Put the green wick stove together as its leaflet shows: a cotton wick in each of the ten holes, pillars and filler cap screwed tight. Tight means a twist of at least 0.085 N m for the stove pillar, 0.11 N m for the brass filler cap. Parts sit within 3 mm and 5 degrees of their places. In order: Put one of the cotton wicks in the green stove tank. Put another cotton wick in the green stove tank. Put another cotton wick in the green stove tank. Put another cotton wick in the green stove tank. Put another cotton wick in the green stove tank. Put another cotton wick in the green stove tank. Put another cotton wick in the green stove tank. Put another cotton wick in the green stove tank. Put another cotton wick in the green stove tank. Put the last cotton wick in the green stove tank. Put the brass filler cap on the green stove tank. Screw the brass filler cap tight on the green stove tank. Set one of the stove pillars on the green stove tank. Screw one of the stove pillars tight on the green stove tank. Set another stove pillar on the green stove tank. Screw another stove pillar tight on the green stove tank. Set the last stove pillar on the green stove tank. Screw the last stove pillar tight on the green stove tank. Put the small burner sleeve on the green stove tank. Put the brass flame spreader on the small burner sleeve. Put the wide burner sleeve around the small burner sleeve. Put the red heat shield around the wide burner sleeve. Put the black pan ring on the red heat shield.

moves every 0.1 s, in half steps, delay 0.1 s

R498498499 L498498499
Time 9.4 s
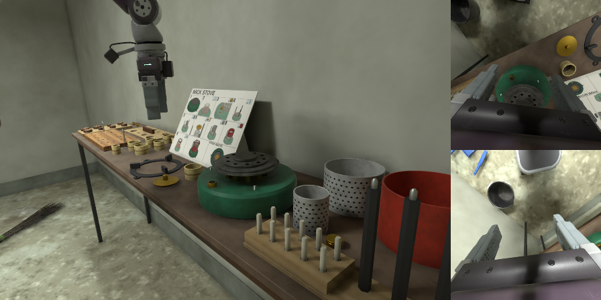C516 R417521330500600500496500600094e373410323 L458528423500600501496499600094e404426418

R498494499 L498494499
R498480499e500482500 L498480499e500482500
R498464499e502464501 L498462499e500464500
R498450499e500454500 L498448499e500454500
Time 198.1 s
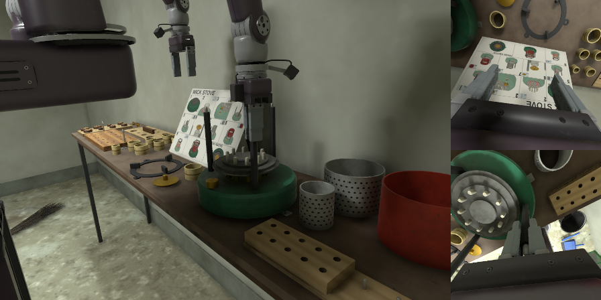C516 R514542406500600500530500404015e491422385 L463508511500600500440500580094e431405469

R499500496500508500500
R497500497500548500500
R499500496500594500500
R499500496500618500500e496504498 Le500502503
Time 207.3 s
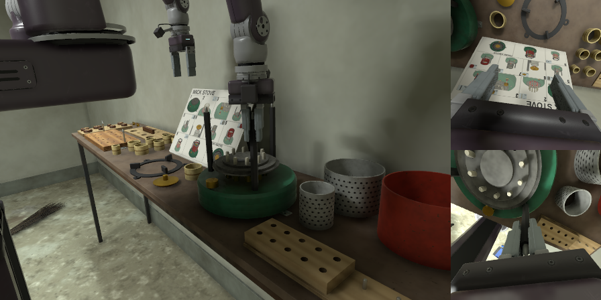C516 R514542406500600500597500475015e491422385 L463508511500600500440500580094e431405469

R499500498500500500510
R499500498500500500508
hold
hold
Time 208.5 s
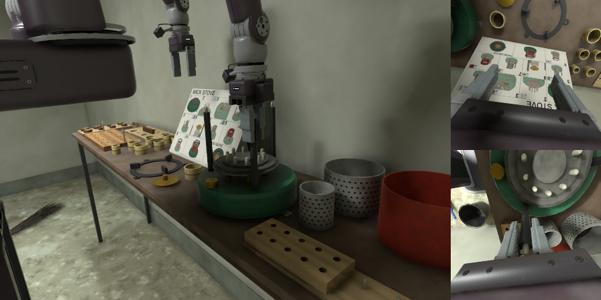C516 R514542406500600500565500576023e491423385 L463508511500600500440500580094e431405469

R499500498500376500500
R499498498500378500500
R499498498500376500500
R499498498500376500500
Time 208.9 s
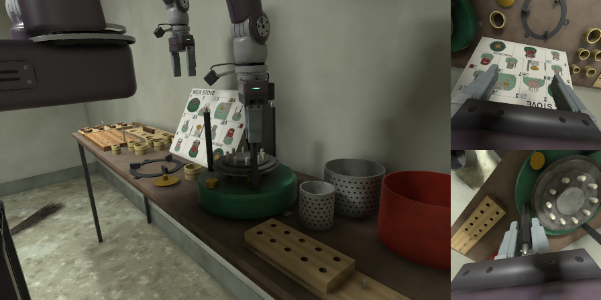C516 R514542406500600500481500598023e491423385 L463508511500600500440500580094e431405469

R499498498500376500500
R499498498500376500500
R499500498500376500500
R499500498500376500500
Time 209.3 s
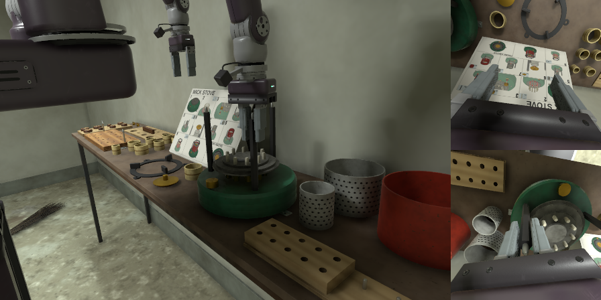C516 R514542406500600500411500546023e491422385 L463508511500600500440500580094e431405469

R500498497500374500500
R500498497500376500500
R499498498500376500500
R499498498500378500500e496504498 Le503502500
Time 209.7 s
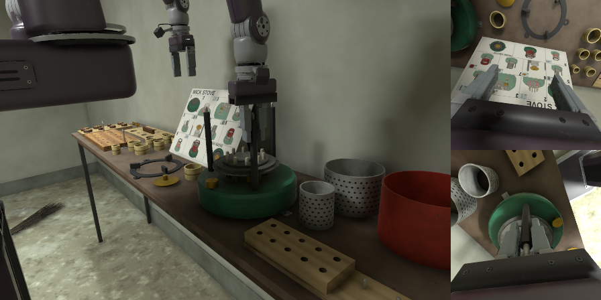C516 R514543406500600500414500449023e491422385 L463508511500600500440500580094e431405469

R497498497500378500500
R499498498500376500500
R499498498500380500500
R499500498501396502500
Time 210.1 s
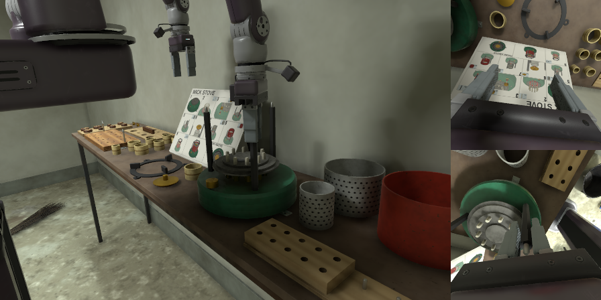C516 R514542406500600500475500403023e491423385 L463508511500600500440500580094e431405469

R499500498501420502500
R500498497500448500500
R499498496500470500477
R497498497500486500500
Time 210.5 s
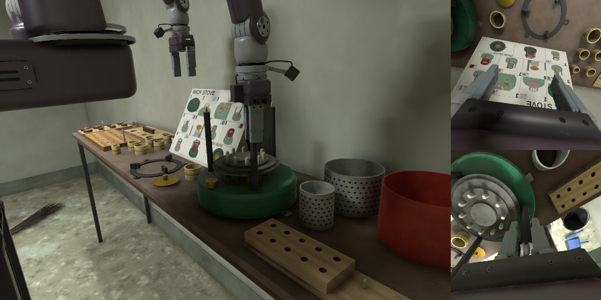C516 R514542406500600500528500404015e491422385 L463508511500600500440500580094e431405469

hold
hold
R499498498500510500500
R499498498500550500500
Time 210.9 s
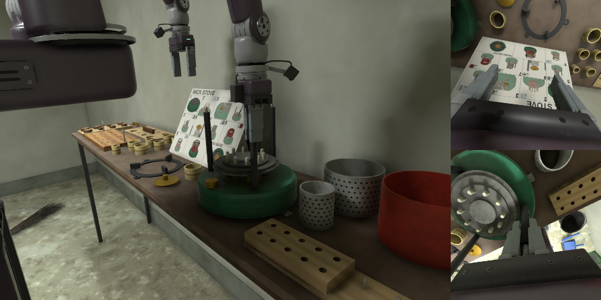C516 R514542406500600500527500404015e491422385 L463508511500600500440500580094e431405469

R499498498500592500500
R499498498499616498500
R499498498499622498500
R499498498499620498500
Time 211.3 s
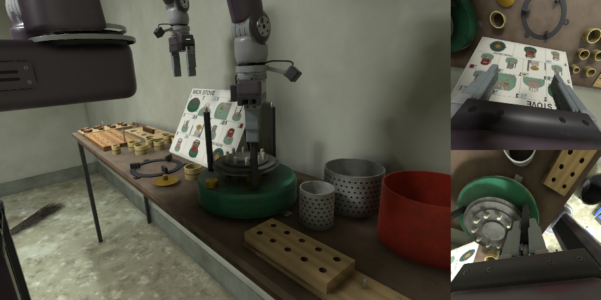C516 R514542405500600500464500407015e491422385 L463508511500600500440500580094e431405469

R499498498499620498500
R499498498499620498500
R499500498497620500500
R499498498498622501500
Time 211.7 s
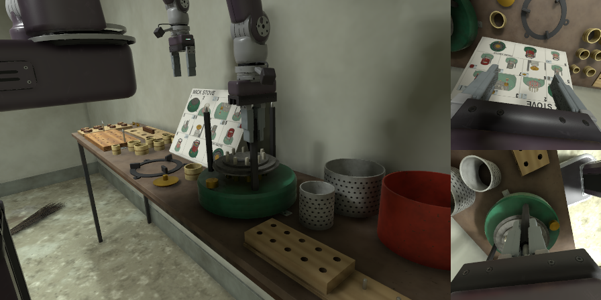C516 R514543405500600500406500467015e491422385 L463508511500600500440500580094e431405469

R499498498498622501500
R500498500498622501500e496504498 Le503502500
R500498500498622501500
R500498500500622500500
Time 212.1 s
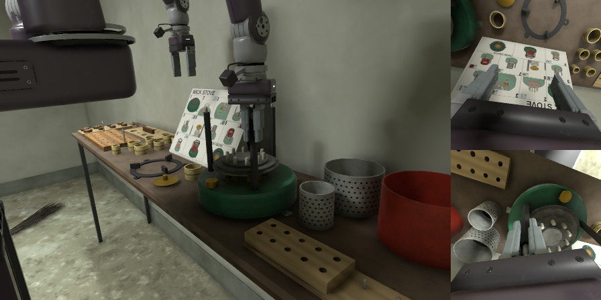C516 R514543405500600500415500552015e491422385 L463508511500600500440500580094e431405469

R500500500500622500500
R500500500500620500500
R500500500500620500500
R502498499500620500500
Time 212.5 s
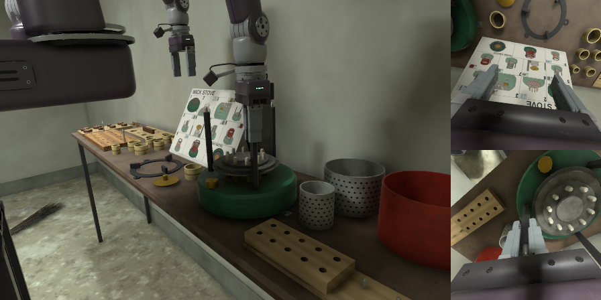C516 R514543406500600500496500600015e491423385 L463508511500600500440500580094e431405469

R502498499500620500500
R500498497500622500500
R500498497500624500500
R500500497500622500500
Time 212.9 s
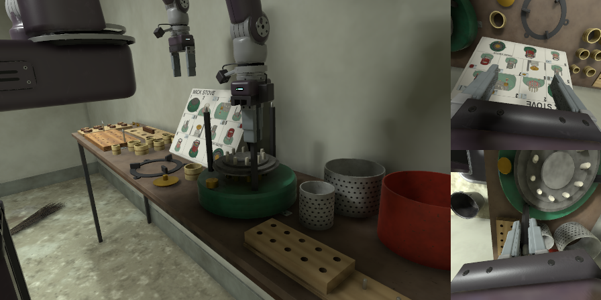C516 R514543406500600500575500566015e491423385 L463508511500600500440500580094e431405469

R500500497500620500500
R500498497500620500500
R500498497500614500500
R499498498500574500500
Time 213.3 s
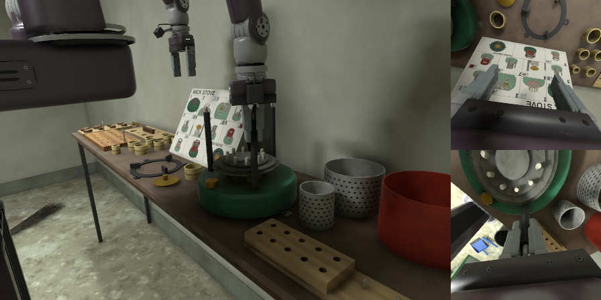C516 R514543406500600500599500488015e491422385 L463508511500600500440500580094e431405469

hold
hold
hold
R497498497498538501500e496506495 Le500502503
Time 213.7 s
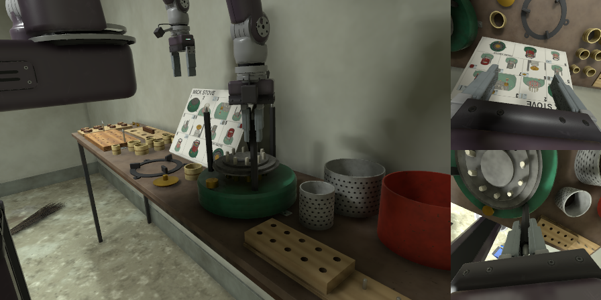C516 R514543406500600500597500477015e491422385 L463508511500600500440500580094e431405469

R499498496498568501500
R497498497500554500500
R499498498500522500500
hold
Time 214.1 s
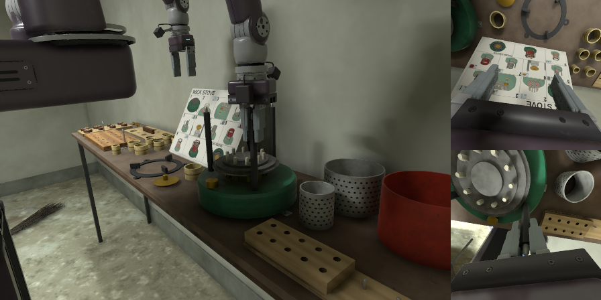C516 R514543406500600500585500447017e491423385 L463508511500600500440500580094e431405469

hold
R499498498500502500510
R499498498500502500509
hold
